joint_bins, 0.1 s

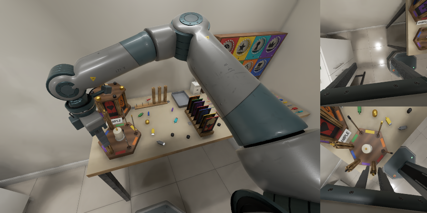R joints 110 0 -98 107 -73 77 -16, 429 127 128, 0 0 -100, -87 -50 0, 32. L joints -7 118 19 101 119 -94 18, 458 537 295, 0 0 -100, 0 -100 0, 128. Torso joints 596. Base. Head -16 42. Camera 135 -19 528, 71 -21 -67, -27 -96 0

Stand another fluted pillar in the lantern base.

130 128 130 127 130 130 127 64 128 128 128 128 128 128 128 255 128 128 128 128 128 128
